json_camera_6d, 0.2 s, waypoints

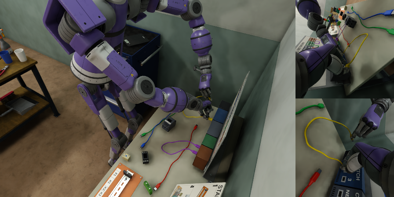R 338 103 1041, 49 78 38, 52 -61 59, 0, tips 18 39 123, 16 55 125, 7 43 68, -10 41 60. L 365 -9 1112, 46 82 35, 53 -57 63, 1, tips 15 -35 124, 16 -58 125, 7 -45 63, -10 -43 55. Base. Camera 1526, 2 -71 -70
{"right": {"position": [0.338, 0.103, 1.041], "rotation": [-0.701, 0.088, 0.708, 0.521, -0.614, 0.593], "gripper": 0.000, "thumb": [0.018, 0.039, 0.123], "index": [0.016, 0.055, 0.125], "middle": [0.007, 0.043, 0.068], "ring": [-0.010, 0.041, 0.060]}, "left": {"position": [0.365, -0.009, 1.112], "rotation": [-0.716, 0.100, 0.691, 0.528, -0.570, 0.630], "gripper": 0.001, "thumb": [0.015, -0.035, 0.124], "index": [0.016, -0.058, 0.125], "middle": [0.007, -0.045, 0.063], "ring": [-0.010, -0.043, 0.055]}, "base": [0.000, 0.000, 0.000]}

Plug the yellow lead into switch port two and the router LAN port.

{"right": {"position": [0.342, 0.108, 1.038], "rotation": [-0.701, 0.089, 0.708, 0.523, -0.611, 0.595], "gripper": 0.000, "thumb": [0.017, 0.048, 0.120], "index": [0.018, 0.046, 0.122], "middle": [0.007, 0.044, 0.067], "ring": [-0.010, 0.041, 0.060]}, "left": {"position": [0.366, -0.009, 1.112], "rotation": [-0.716, 0.100, 0.691, 0.528, -0.569, 0.630], "gripper": 0.001, "thumb": [0.017, -0.048, 0.120], "index": [0.018, -0.045, 0.121], "middle": [0.006, -0.045, 0.064], "ring": [-0.010, -0.044, 0.055]}, "base": [0.000, 0.000, 0.000]}
